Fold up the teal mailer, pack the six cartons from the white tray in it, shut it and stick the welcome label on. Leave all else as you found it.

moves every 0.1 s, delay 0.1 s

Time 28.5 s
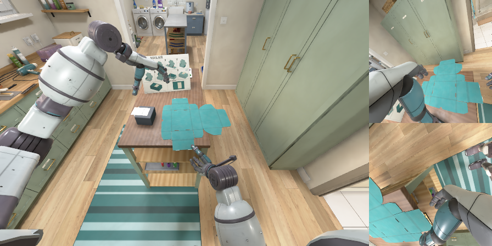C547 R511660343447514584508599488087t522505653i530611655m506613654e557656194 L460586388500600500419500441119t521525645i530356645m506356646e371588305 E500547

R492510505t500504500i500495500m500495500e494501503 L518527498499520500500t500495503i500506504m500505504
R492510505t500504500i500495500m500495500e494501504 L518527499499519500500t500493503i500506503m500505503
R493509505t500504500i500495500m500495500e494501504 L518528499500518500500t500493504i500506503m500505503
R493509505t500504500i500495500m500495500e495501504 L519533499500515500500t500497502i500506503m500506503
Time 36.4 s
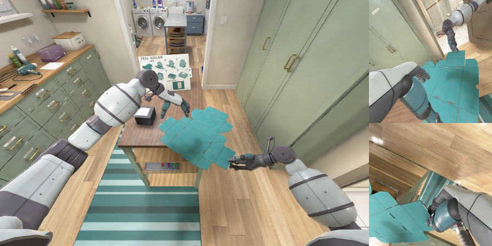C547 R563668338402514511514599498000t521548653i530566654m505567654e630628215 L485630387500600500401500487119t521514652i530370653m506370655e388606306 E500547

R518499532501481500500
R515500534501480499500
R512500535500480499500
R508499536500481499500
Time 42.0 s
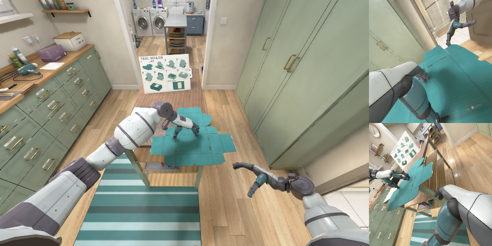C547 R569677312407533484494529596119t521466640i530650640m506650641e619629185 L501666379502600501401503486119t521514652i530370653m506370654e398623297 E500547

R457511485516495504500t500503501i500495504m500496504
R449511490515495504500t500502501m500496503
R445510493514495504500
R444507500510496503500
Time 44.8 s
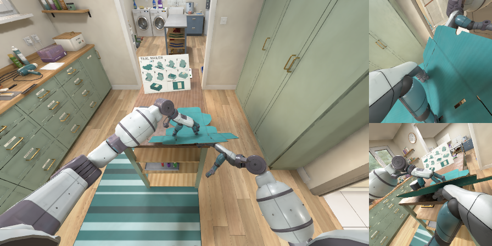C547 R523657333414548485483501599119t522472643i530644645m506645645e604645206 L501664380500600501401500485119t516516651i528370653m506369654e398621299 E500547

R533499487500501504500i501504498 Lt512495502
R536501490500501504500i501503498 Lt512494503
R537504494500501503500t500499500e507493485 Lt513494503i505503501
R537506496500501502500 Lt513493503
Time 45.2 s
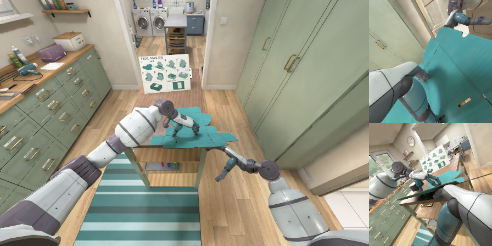C547 R534657328411544485484501599119t521472643i530645644m506645645e608642200 L501664380500600501401500486119t518516651i529369653m506369654e398621299 E500547

R537507497500501502500 Lt513493503i505503501
R534506499501502502500i502502498
R525507507501504502500 Lt511492503
R512507515500505501500i502501499 Li502503501
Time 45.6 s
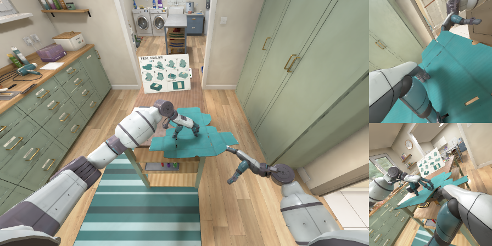C547 R549660328409541489488500599119t521471643i530646643m506644645e610640195 L501665379500600501401500486119t525515652i532370654m506369654e398622298 E500547

R497507524500507500500
R485507527500509500500i501502500 Lt504492502i502502501
R474505525501508500500 Lt502493502i503502501
R474499518501505500500m501501500 Lt499495501i504500500
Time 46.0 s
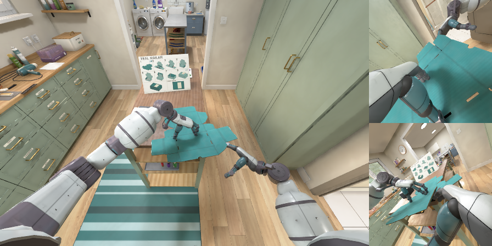C547 R546662338408540500500501600119t521471643i528640645m505645645e604643198 L501665380501600501401502484119t530510653i529372654m506369654e397622297 E500547

R493490508500499499500i504508498 Lt497497501i505500500
R515481502499494499500i505508498 Lt496498500
R525473503498491500500i505507497 Lt495498500i506497499
R525469504496491501500 Lt495499500i506497499
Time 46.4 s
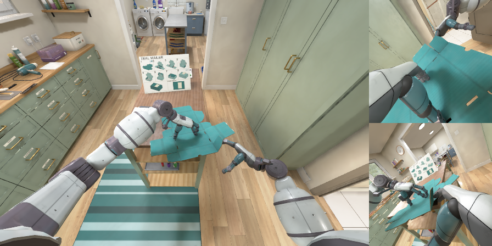C547 R549654339409540496497503600119t521471643i531648643m506644646e610641202 L501665379502600501401502484117t526510653i531375655m506369654e398622297 E500547

R520466505495491501500i502500499 Lt495501499
R516469506494492500500i498497502 Lt496502499i498495498
R509482504i498496502 Lt497503499i497495498
Lt499503499
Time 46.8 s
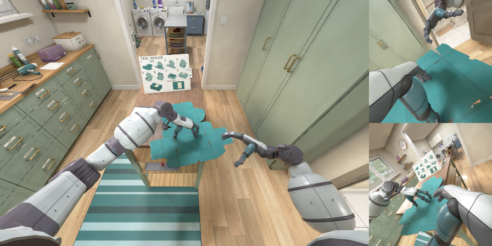C547 R555642341409540485488510599119t522471643i531647644m506646645e622635211 L501666379502600501401502485118t521511652i531376655m505370654e398622297 E500547

hold
Ri499499500 Lt501501500i499495498
Lt501501500m501500501
hold
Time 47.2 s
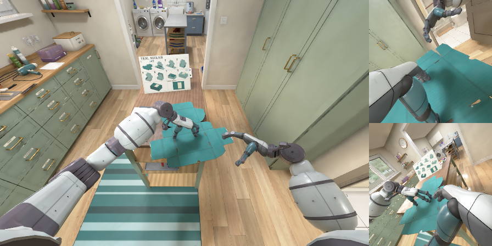C547 R555642340409539484487510599119t521471643i530644644m506646645e621635211 L501666379502600501401502485119t521514652i530376655m505370654e398623297 E500547

R500502501
R500502501 Lm502499501
hold
hold
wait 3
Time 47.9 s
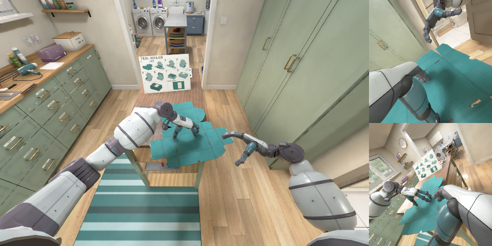C547 R555643341409539484487510599119t521471643i530644644m506646645e621635211 L501666379502600501401502485119t521514652i529376655m506370654e398623296 E500547

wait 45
Lm502499501
hold
hold
hold
hold
hold
hold
hold
hold
Lm501498500
hold
hold
hold
Lm501499500
hold
hold
hold
hold
hold
hold
hold
Lm501499501
hold
hold
hold
hold
hold
hold
hold
hold
hold
hold
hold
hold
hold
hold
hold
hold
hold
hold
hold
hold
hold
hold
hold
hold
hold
Lm502499500
hold
hold
hold
hold
Lm501500501
hold
hold
hold
hold
hold
hold
hold
hold
hold
hold
hold
hold
hold
Lm502499501
hold
hold
Lm501499501
hold
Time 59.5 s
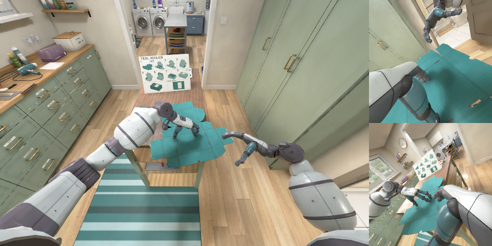C547 R555643341409539484487510599119t521471643i530644644m506646645e621635211 L501666379502600501401503485119t521514652i529376655m506370655e397623296 E500547

hold
R513504484503494502500 L502500488498499503500
R525509468506489503500 L504497480498498503500
R527515458506489504500 L503504483499498502500
R519519458505491504500 L502512493m501501500
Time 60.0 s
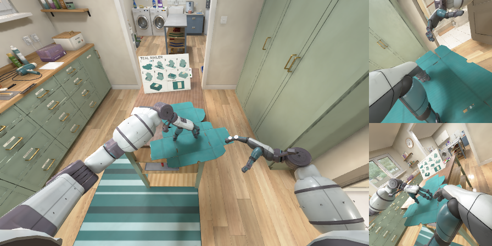C547 R561645332410538478478504598119t522471643i530644644m506646645e622634206 L502665373501600500402501483119t521514652i529376655m507368655e396623294 E500547

R507528460502494503500 L500514498m500501499
R496535465500496503500 Lm500501500
R486540472499498503500
R478540480 L499511499498501504500i501493498m500502501
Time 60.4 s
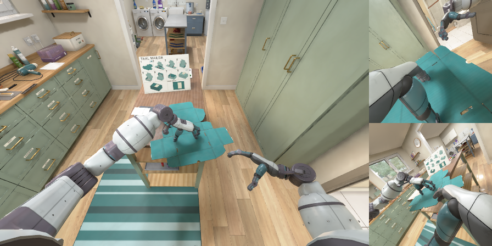C547 R562659315410534473471500596119t522471643i530644644m506646645e615636193 L502666374503600502402504482119t521514652i529376655m506368653e396625293 E500547

R470539489499499501500 L499511499i501492497
R464536498499499501500 Li501492497m500502502
R460530506499499501500 Li500497499m500503502
R457521513500498501500 Li500498499
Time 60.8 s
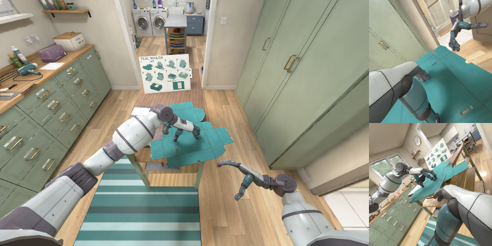C547 R547674313410532472470500595119t521471643i530644644m506646645e605642193 L502666374503600502402503482119t521514652i530371654m506369653e395625293 E500547

R454513519500498501500
R455507522500498500500 Lm500503503
R471502515
R490500507500500500500 Lm501504503
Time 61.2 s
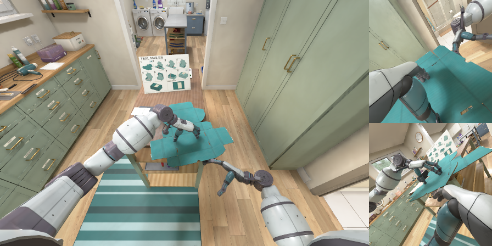C547 R531677319410531469467500594119t521471643i529643644m506646645e598647201 L502666374503600502402504482119t522514652i530370653m506369654e395625293 E500547

Ri501501500
Ri501502500
R501499502 Li500499500m501503501
R501498502 Lt500496501i500501500m500503500
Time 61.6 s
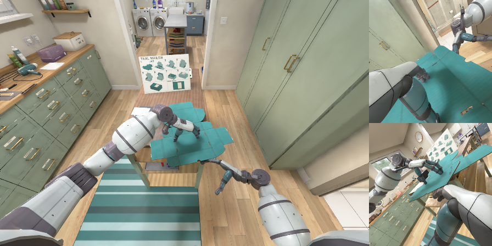C547 R531677320410530469468500595119t521471643i529645644m506646645e598647201 L502666374504600502402504482119t522514652i530369653m506369655e395625293 E500547

R501490502500500499500i502500499 Lt500493502i500504501
R502481503501499499500e505497500
R501475505501499498500e506497502 Lt500495501i500502501
R500474508501500498500e507497504 Lt500497501m500503502
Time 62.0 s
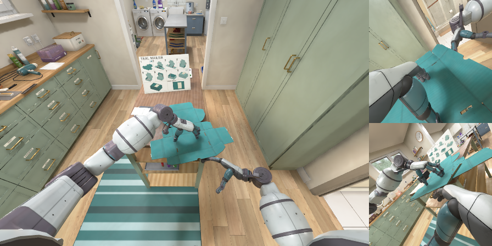C547 R531672320410531468467501594119t521471643i529644644m506646645e599647202 L502666374503600502402503482119t522513652i530373654m505368653e395625294 E500547

R499477510501500498500i502502499 Lt500498501i500500501
R498478512502500499500 Lt500498501i500499500
R498485509 Lt500499500m501502501
hold
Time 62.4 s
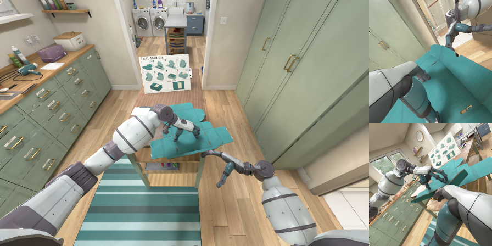C547 R530663324411533469467501594119t521471643i530644644m505645646e603646205 L502666374503600502402503482119t522513652i530372654m505368653e395624294 E500547

Li500499499
Lt500499500
R500499503
R498492513502498498500m501500499 Lt500499500i500497499
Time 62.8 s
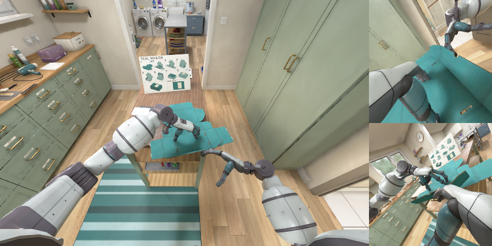C547 R530662324411533469467501594119t521471643i530644644m505645646e603646205 L502666374503600502402503482119t522514652i530374655m505368653e395624294 E500547

R496484524503497496500
R494481531503497494500i499500501 Lt500499501
R493485532503497493500m502502499
R494493527504498493500m502504499
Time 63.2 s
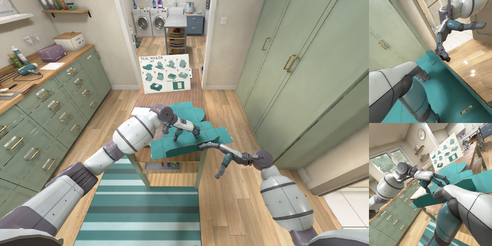C547 R528656334415540467464501593119t521471643i530646644m505638647e606646217 L502666375503600502402504482119t521513652i530373655m504368653e395624293 E500547

R494500523504499494500m502509497
R494504520503500494500i500499500m502513496
R494504520503500495500m500516495 Lt501499500
R497504514502499496500m500512496 Lt502497502i500499500m502503502
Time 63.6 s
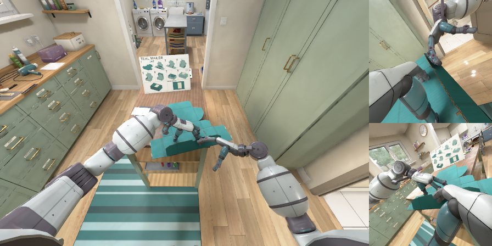C547 R526656342418548469464500593119t521471643i530644644m508644646e606645226 L502666375503600502402503482119t520514652i530374655m505368653e396624294 E500547

Rm499509497
R500502502m498507497 Lt501498501
Li500499500
R500502502m497505498 Lm501503501
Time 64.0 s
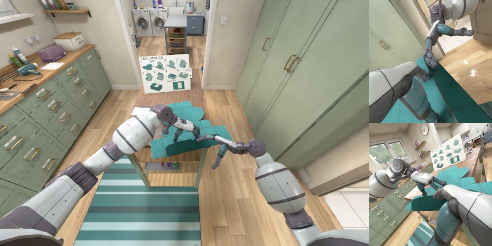C547 R526657343419550468463500593119t521471643i530644644m508648644e606645227 L502666375503600502402503482119t520513652i530372654m505368653e396624294 E500547

R500506503m497504499 Lt501499500i500499499
R502509503m497503499
R511505500498500502500m497502499
R522499496497499504500 Lt501498501i500497499
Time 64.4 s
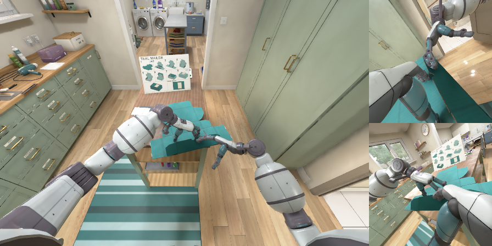C547 R527658343419549468463499593119t522471643i530644644m508648644e606645227 L502667375503600502402503482119t520514651i529375655m505368653e396624294 E500547

R530497497497499504500m495501500
R532500499497500503500m496500500 Lt501498501
R532504501497501503500 Lt501498501
R532507502m498499500
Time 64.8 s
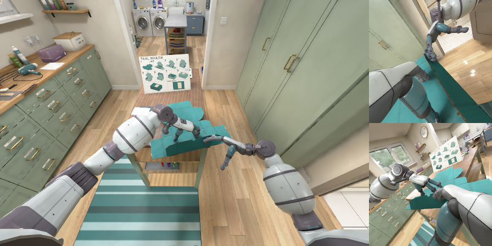C547 R539657341417544467463499593119t522471643i530644644m504647644e611643224 L502666374503600502402503482119t520514652i529374655m505368653e395624294 E500547

R533508503498501502500m499499500
R533508503m500499500
R531509504499502502500 Lt501498501
R527508507499502502500
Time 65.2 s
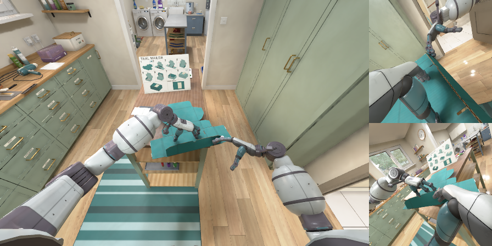C547 R552659342415542468464499593119t521471643i530644644m504645645e613641223 L502666374503600502402503482119t520513652i529374655m505368653e396624294 E500547

R514508513499504501500m501501501
R501506519499506500500m502500501
R488506521499507500500
R480504520499508500500i500501499m501499500 Lt501499500
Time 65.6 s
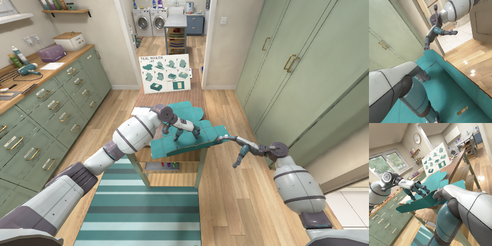C547 R554661349412540474471500596119t521471643i530643645m506646645e611643226 L502666374503600502402503482119t520513652i529374655m505368653e395624294 E500547

R474503516500508499500i500502499
R475500512500506499500
R495492508500501500500
R517483507499496500500 Lt501500501i500497499
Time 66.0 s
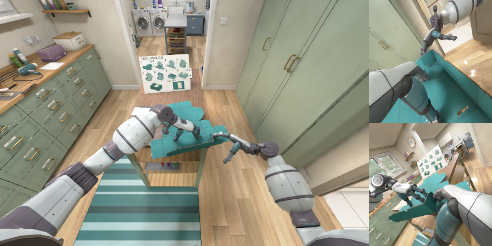C547 R546660354411540480478500598119t521471643i530645644m506645645e608645227 L502666374503600502402503482119t520513652i529374655m505368653e396624294 E500547

R528475509497494499500
R525471511495493499500
R519468512494493499500
R515469513494493499500i500499501
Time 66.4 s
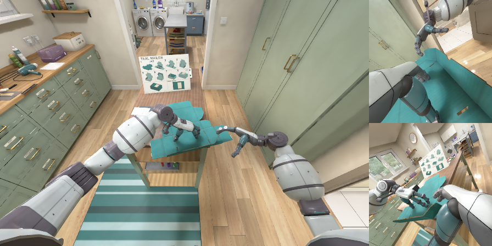C547 R555650357413540471471505596119t521471643i530645644m506645645e614640234 L502666374503600502402503482119t521513652i529373655m505368653e395624294 E500547

R510479509496495500500
R505492505498498500500i500499500 Lt501500500
R501501501
hold
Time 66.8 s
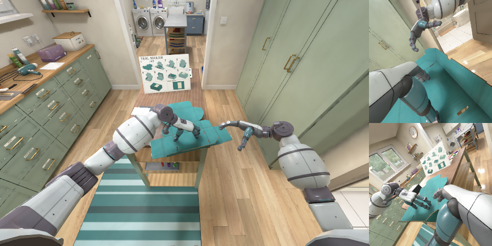C547 R559643359415539465466510593119t521471643i530644644m506645645e620635242 L502666374503600502402503482119t521513652i529373655m505368653e396624293 E500547

R499500503499501500500 L500509498499500503500
R498497516494505500500 L502501495503499504500
R497494529488509499500 L505493493507497506500
R496492535485512498500e500494524 L508491491512496506500
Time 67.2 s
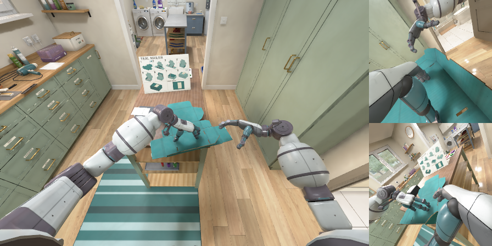C547 R558641365413536467472518594119t521471643i530644644m506645645e620634245 L503665372500600507402501480119t521514652i529373654m506370654e394625291 E500547

R496491535484513498500 L509491491516495505500
R495493534484513498500 L508500489515496504500i501497499m500499500
R495492534484513498500 L506506491511497503500
R495494534484512498500 L503515496506498501500
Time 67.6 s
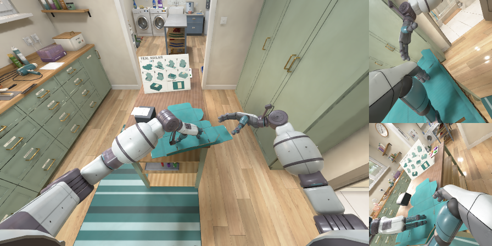C547 R556637378409531474487538592119t521471643i530644644m506645645e620632254 L505663370494597525403500474119t521513652i530373654m506370654e393627288 E500547

R495496535484512498500 L501521499
R494499535484512498500 L500516500
R492501535484512499500
R491505535484512499500 Lt501501500
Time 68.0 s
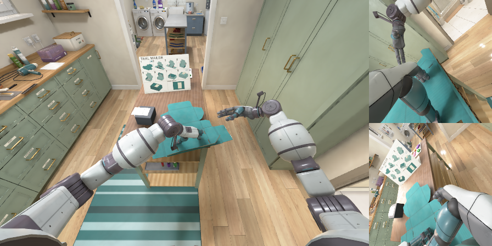C547 R554635395405527484503561579119t521471643i530644644m506645645e618627270 L506667370495595529404503473119t520513652i528371654m506369654e393630285 E500547

R491506536484512499500 Li502498499
R491507536484512500500
R490506536483511500500 L499511500499500503500i503497499
R490506536483511500500 Lt503499500
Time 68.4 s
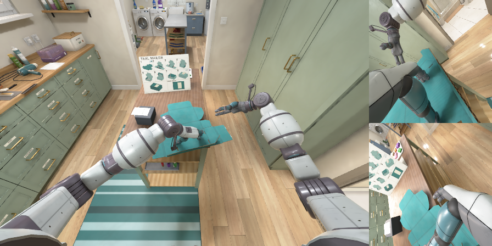C547 R550637410403523493514578561119t521471643i530644644m506645645e611623283 L506667370495595529404503473119t520515651i528372654m506369654e393630285 E500547

R490505536484511499500 Li504496499
R489508535484511499500 Li505497499
R488507535484511499500 Lt506500500i505497499
R486510532483511500500 Lt506501500
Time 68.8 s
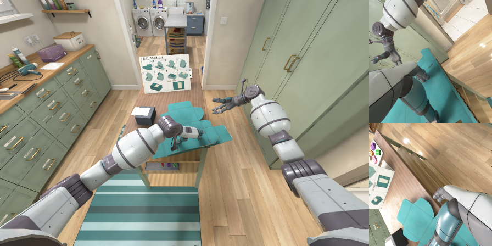C547 R546639423402522501520589541119t521471643i530644644m506645645e605619294 L506667370495595530404503473119t520513651i528370653m506369654e393630284 E500547

R484512530483511500500 Lt506501500
R481515528483510500500 Lt506503499i505499500
R481514525484509500500 L500511500t506505498
R487510516489506500500 Lt506507497
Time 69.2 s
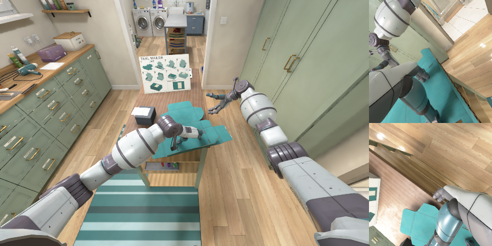C547 R539644435403521510523596514119t521471643i530644644m506645645e594612308 L506666370495595530404503473119t522513651i529369653m506369654e393630284 E500547

Lt506505498
Lt505505498i504500500
hold
hold
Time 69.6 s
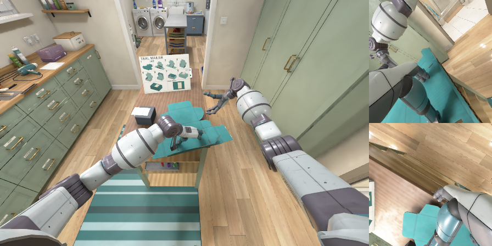C547 R537646437403522512523597507119t521471643i530644644m506645645e589609313 L506666370495595530404504473119t525519649i530369653m506369654e393630284 E500547

hold
R500502502 Lt502501499i505501500
Lt502500499
R501501502 Lt501501499i505502501
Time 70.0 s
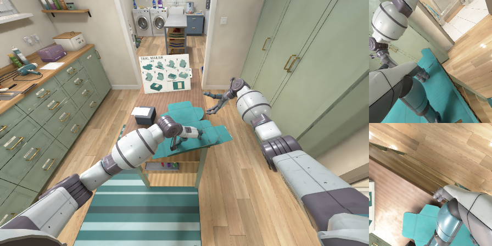C547 R537646438403522512523597507119t521471643i530644644m506645645e589609313 L506667370496595530404504473119t525520648i530369652m506369654e393630284 E500547

Lt497499500
Lt500498501i504504502
Li504506502
R497502502 Lt500496501i504508502
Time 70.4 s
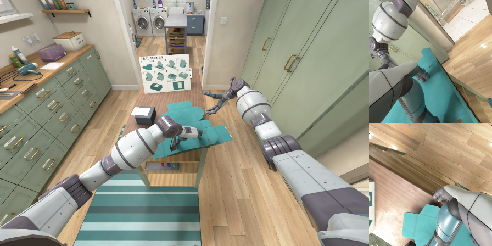C547 R537646438403522512523597507119t521471643i530644644m506645645e589608313 L506667370496595530404504473119t524521648i530369653m506369654e393630284 E500547

R490502502 Lt497494502i504509502
R484502502 Lt497493502i504510503
R482501502 Lt502494503i504511503
R482501502 Lt503494503i504513504
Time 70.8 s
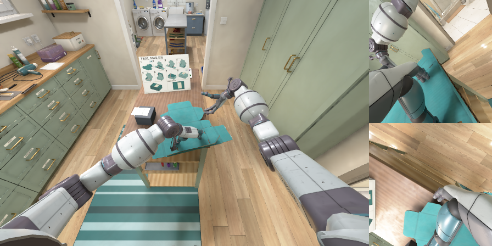C547 R531646438403522512523597507119t521471643i530644644m506645645e586609314 L506666370496595530404504472119t521517649i530370653m506369654e393630284 E500547

R483501501501499500500 Lt499492503i504515504
R485500498503497499500 Lt501492503i503517504
R486497492506493499500 Lt503492502i503518504
R487494488509491500500 Lt506493502
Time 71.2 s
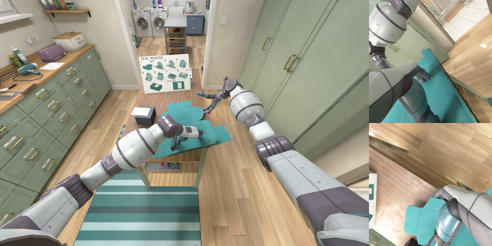C547 R525646437403523510524596511119t521471643i530645644m506645645e584610314 L506666370495595530404504472119t521515651i530372654m506369654e393630284 E500547

R489494486510490500500 Lt505493502i503518504
R493497491507493500500
hold
Ri500499501 Lt504492502
